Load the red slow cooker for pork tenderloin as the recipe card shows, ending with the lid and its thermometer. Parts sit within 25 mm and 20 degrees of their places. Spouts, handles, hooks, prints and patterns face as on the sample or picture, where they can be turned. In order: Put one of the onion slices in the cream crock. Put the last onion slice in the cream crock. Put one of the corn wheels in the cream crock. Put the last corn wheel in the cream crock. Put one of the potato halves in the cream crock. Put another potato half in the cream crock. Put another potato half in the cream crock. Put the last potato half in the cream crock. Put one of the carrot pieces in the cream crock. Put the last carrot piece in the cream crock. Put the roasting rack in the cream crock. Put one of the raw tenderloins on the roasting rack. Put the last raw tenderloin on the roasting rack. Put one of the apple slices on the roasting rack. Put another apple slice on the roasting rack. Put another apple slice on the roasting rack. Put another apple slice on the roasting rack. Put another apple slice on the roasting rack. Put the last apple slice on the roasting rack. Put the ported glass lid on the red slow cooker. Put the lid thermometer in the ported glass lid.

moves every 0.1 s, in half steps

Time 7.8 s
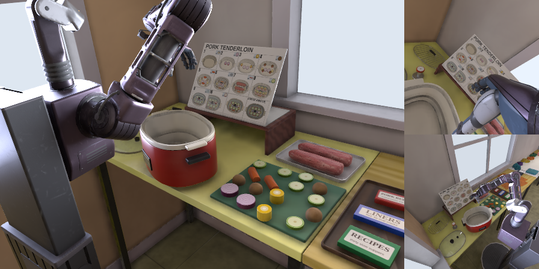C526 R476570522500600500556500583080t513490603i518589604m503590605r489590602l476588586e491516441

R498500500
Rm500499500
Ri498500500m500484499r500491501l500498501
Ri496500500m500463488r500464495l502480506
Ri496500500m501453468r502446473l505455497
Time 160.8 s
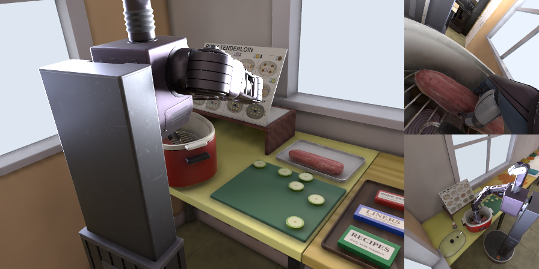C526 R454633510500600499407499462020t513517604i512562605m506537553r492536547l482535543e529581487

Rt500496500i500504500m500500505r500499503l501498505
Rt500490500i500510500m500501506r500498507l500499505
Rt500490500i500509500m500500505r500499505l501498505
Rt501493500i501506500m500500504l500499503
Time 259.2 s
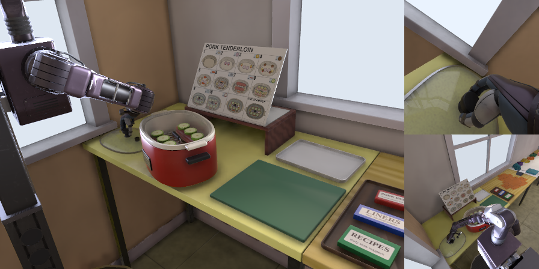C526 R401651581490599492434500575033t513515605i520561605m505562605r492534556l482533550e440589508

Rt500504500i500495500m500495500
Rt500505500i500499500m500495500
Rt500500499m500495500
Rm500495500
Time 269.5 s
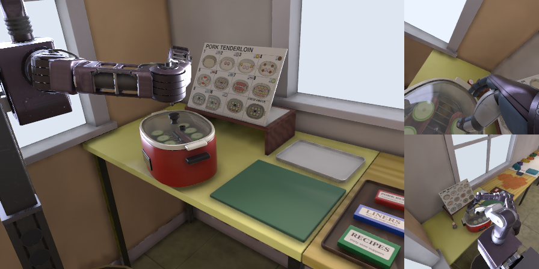C526 R461600534492600496465501594052t513507604i520572606m506571605r492534555l482533550e474559446

R464508613503496494500e504504610
R466514613503496496500e496506611
R468526611503496496500e487512608
R470534611503496496500
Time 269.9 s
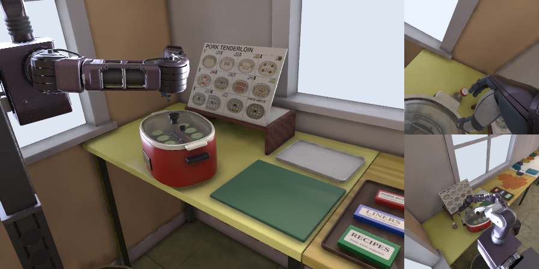C526 R455603556496600498462500593052t513507604i520572606m506571605r492534555l482533550e474560468

R471542608503496496500
R473546604503496496500
R474558600503496494500
R477568592
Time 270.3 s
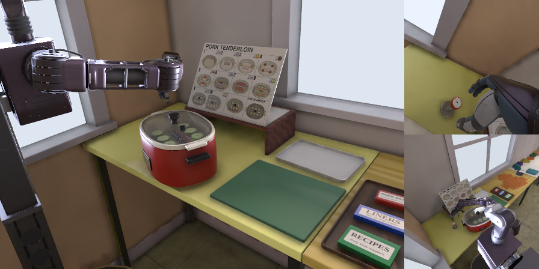C526 R451613576498600499459500591052t513507604i520572606m506571605r492534555l482533550e466565488

R481582573501498496500
R486586552
R492572529
R497548510502500498500
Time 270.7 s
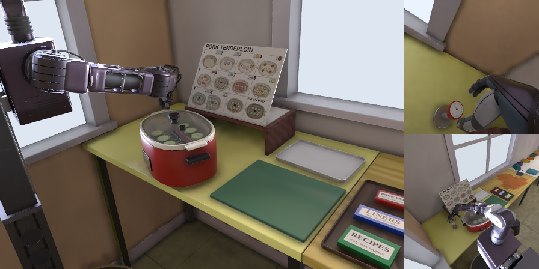C526 R448628586499600499459501591052t513507604i520572606m506571605r492534555l482533550e456573500

R498526500
R498514498
hold
hold
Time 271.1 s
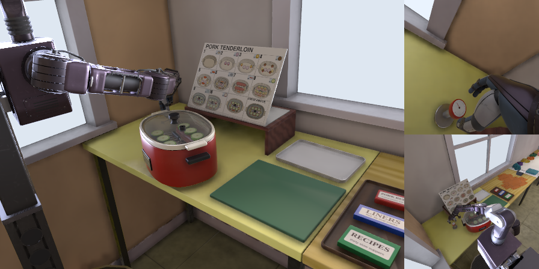C526 R448631586500600500459500591052t513507604i520572606m506571605r492534555l482533550e455575501

hold
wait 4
R498498498
hold
hold
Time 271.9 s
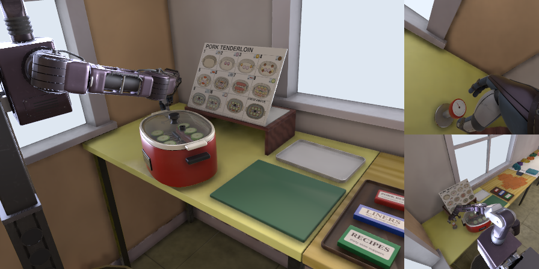C526 R448631586500600500459500591052t513507604i520572606m506571605r492534555l482533550e455575501

hold
R496514500
R496530499e492510503
R496538499
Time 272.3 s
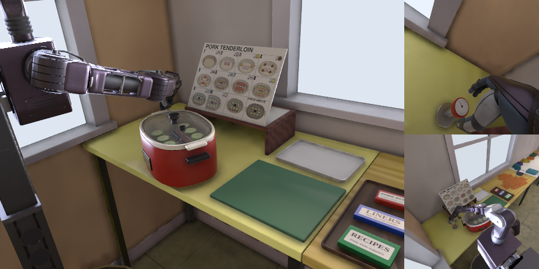C526 R448634586500600500459500591052t513507604i520572606m506571605r492534555l482533550e454576501

R496536499
R496532500
R498526500
R498516500
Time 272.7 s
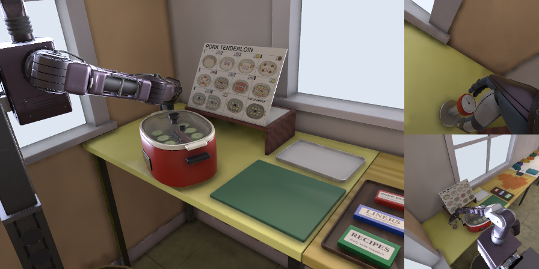C526 R448640586500600500459500591052t513507604i520572606m506571605r492534555l482533550e452580502

hold
hold
Rt500506500i500496499m500495500
hold
Ri500495500m500495500
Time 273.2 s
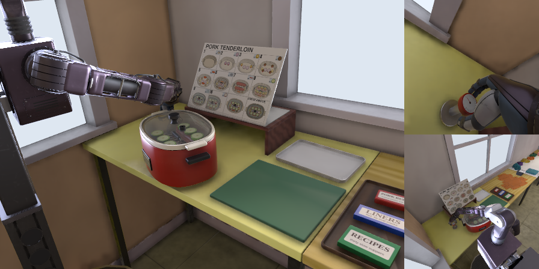C526 R448641586500600500459500591045t513510604i520569605m506568605r492534555l482533550e452580502

Rt500504500i500495500m500495500
Rt500504500i500495500m500496500
Rt500504500i500495500m500496500
Rt500504500i500496500m500496500
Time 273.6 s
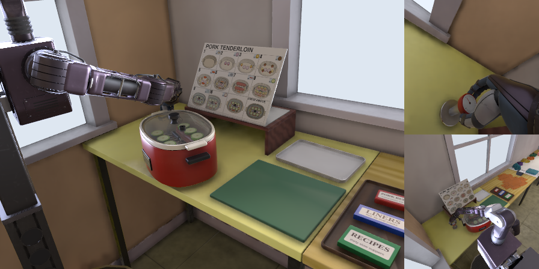C526 R448641586500600500459500591035t513514604i520563605m505562605r492534555l482533550e452580502

Rt500499500i500501500m500496500
Rt500503500i500499500m500499500
Rt501509499i500497500m500498499r500500499l500500499
Rt501515497i500494499m500496498r500500497l501500498
Rt500511498i500495499m500496499
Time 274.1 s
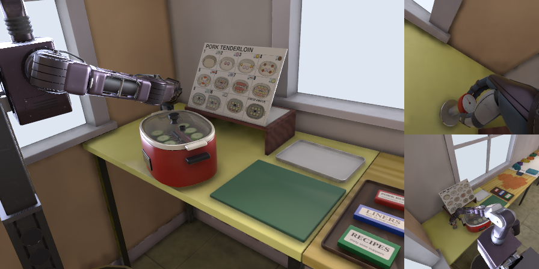C526 R448641586500600500459500591034t513516604i520563605m506562605r492534554l482533549e452580502

Rt500511498i499493499m500494499l501500498
Rr500500498l500500498
Rr500500498l500500498
Rt501511498r500500498l500500498
Rt501512498r500500498
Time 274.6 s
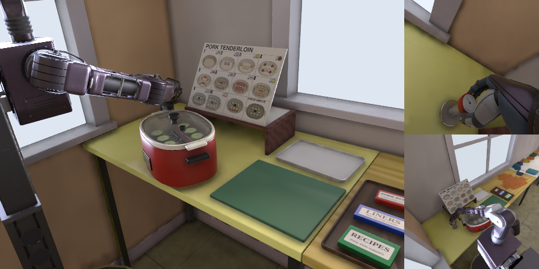C526 R448641586500600500459500591033t513516604i520562605m506561605r492533550l482533546e452580502

Rm499494498r500500498l500501498
R498488498t501513498r500500498
R498470498i499493499m500493498r500501498l500501498
R498442500
R496418500t501514497l500501499
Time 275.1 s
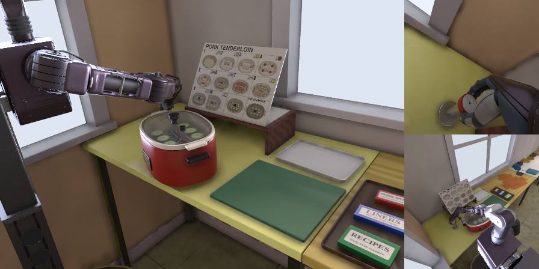C526 R448635585500600500459500591033t513516604i520562605m505561605r492534548l482534543e454577501

R498412498
R499422494r500501499e527454489
R508430483500506500500t501515497i499492498
R520428465500512500500
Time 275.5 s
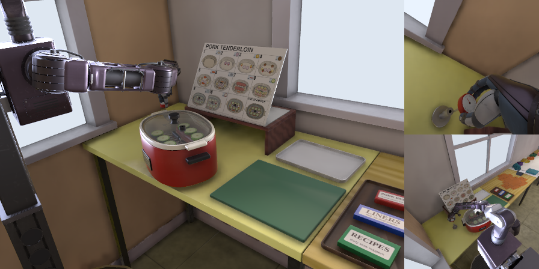C526 R449620584500600500460500592033t513516604i520562605m506561605r492535547l482535543e460569498

R533424445500518500500r499501500
R540422432500520500500
R541424422500520500500
R538430415500520500500e541454408
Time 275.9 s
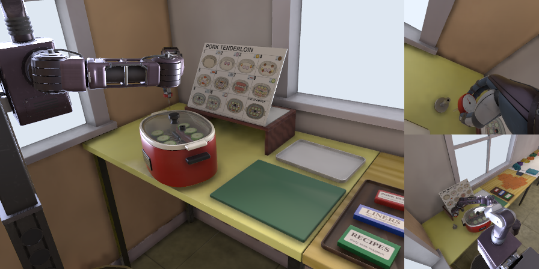C526 R456605572501600500472500596033t513516604i520562605m506561605r491536547l482535543e469560484

R533438409500520500500
R528446402498518502500
R526452400498516502500
R523456394498516500500
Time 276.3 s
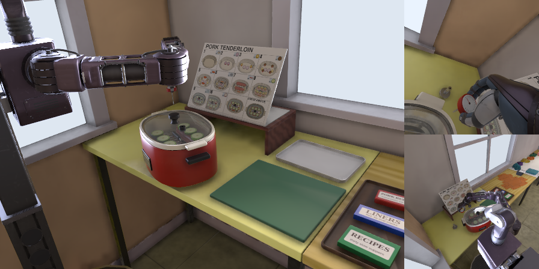C526 R463594553500600500484500599033t513516604i520562605m506561605r491536547l482535543e475554465

R521458393500516500500
R519464391498514500500
R520470391498514500500e488480389
R520474391498514500500
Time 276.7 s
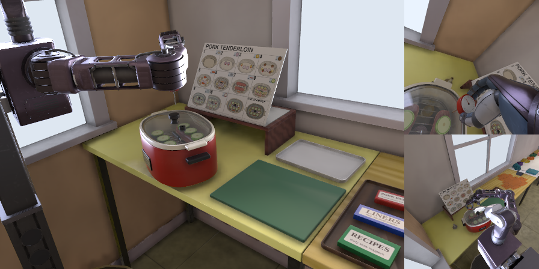C526 R467587532500600500495500600032t513516604i520562605m505561605r491536547l482535543e474550443

R520480389500512500500
R520488387498512500500
R522500390498510500500
R522514401498508500500
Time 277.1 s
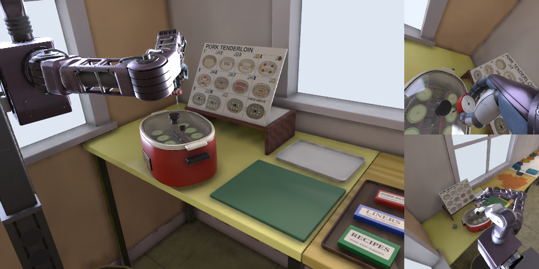C526 R472584510501600501503499600032t513516604i520562605m505561605r491536547l482535543e467549421

R518524421498506500500
R510528450
R503524477500502500500
R501518494
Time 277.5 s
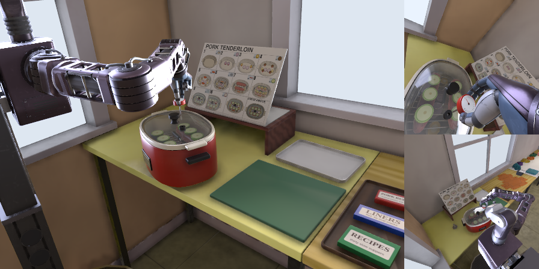C526 R475589498500600500506500600032t513516604i520562605m505561605r491536547l482535543e461550411

R500508498
hold
R498500500
hold
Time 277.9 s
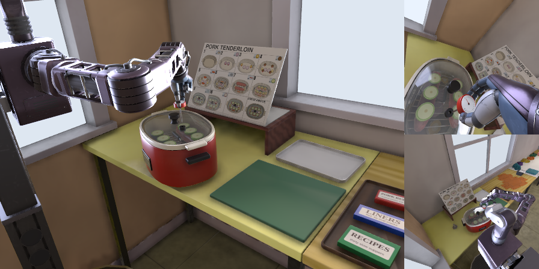C526 R475590498500600500506500600032t513516604i520562605m505561605r491536547l482535543e460550410

hold
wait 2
R499500504
hold
hold
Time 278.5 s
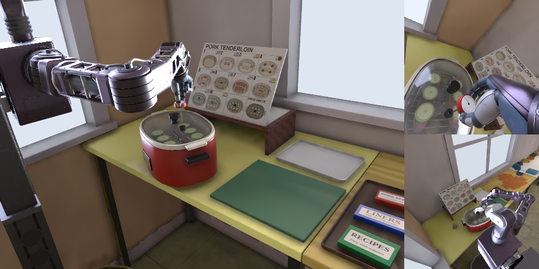C526 R475590498500600500506500600032t513516604i520562605m505561605r491536547l482535543e461550410

hold
R498508502500500502500
R499516504502500502500
R500522504
R500522502
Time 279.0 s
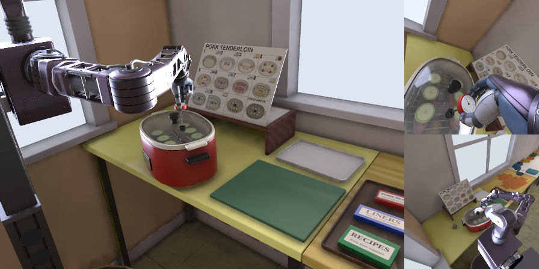C526 R475593499499600501506499600032t513516604i520562605m505561605r491536547l482535543e461551410

R498522502
R496522502
R496524502
R498528500
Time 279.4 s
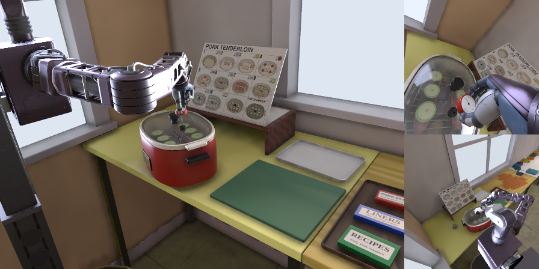C526 R475598499500600501506499600032t513516604i520562605m505561605r491536547l482535543e461552411

R498532500
R498534502
R498534502
R498532502
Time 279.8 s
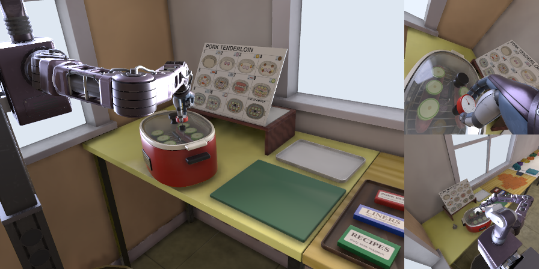C526 R475604499499600501506499600032t513516604i520562605m505561605r491536547l482535543e461554411

R498528500
R498524502t501511498i500495499m500494498
R498516502t500504500i500498500m500498500
Rt500499500i500501500m500501500
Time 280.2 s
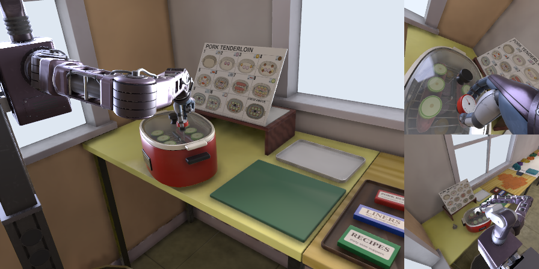C526 R475608499500600502506498600033t512515604i520561605m506561605r491536547l482535543e461555411

Rt500497500i500504500m500504500
Rt500496500i500505500m500505500
Rt500493500i500509500m500509500r500500501l501498502
Rt500495500i500506500m500507500r500498505l501498503
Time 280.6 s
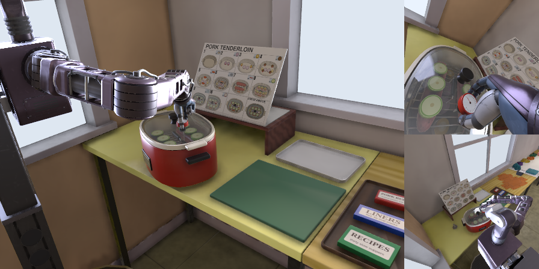C526 R475609499500600501506499600044t512511605i520567605m506567605r491536547l482535543e461555411

Rm500504500r500499504l500499505
Rl500499503
Rr500500502
Rl500500501
Rr500500502l501500501
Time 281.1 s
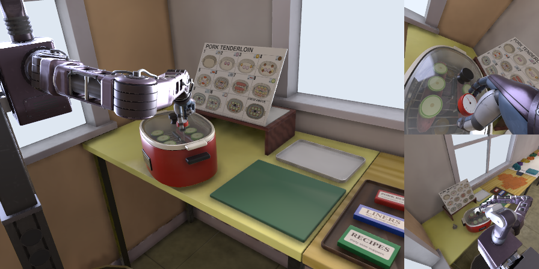C526 R475609499500600501506499600050t512507605i520571605m506571605r491534553l482533548e461555411

Rl501500501
Rr500500502l501500501
Rl500500501
Rl500500501
R498490500
R498472500
R497448494
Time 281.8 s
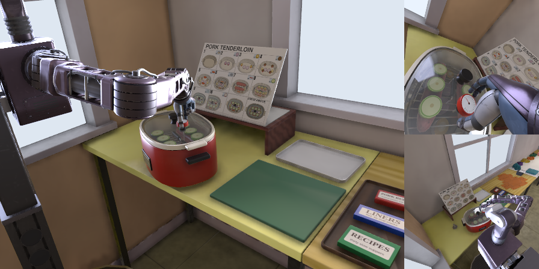C526 R475607498500600501506499600051t512507605i520571605m506571605r491534555l482533550e461555411

R498428484
R497420472
R495418458
R492432455498500500500
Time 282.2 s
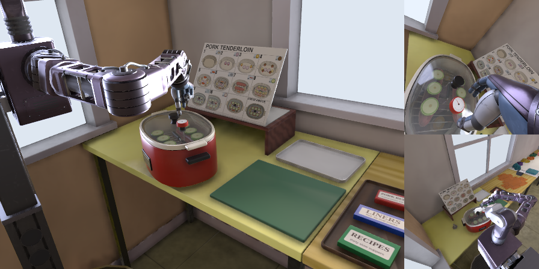C526 R475593493500600501506499600051t512507605i520571605m506571605r491534555l482533550e457551406

R493448461
R497470476
R499486490498500500500
hold
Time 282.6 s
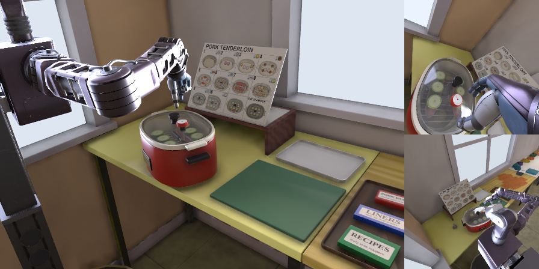C526 R475585487500600501506499600051t512507605i520571605m506571605r491534555l482533550e454549402

hold
hold
hold
hold
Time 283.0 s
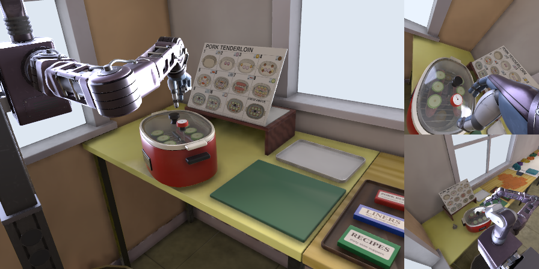C526 R475585487500600500507500600051t512507605i520571605m506571605r491534555l482533550e454549402

hold
hold
hold
hold
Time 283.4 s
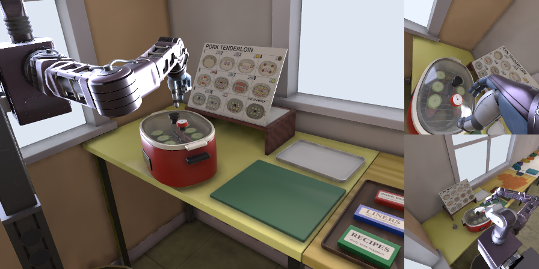C526 R475585487500600500507500600051t512507605i520571605m506571605r491534555l482533550e454549402

done
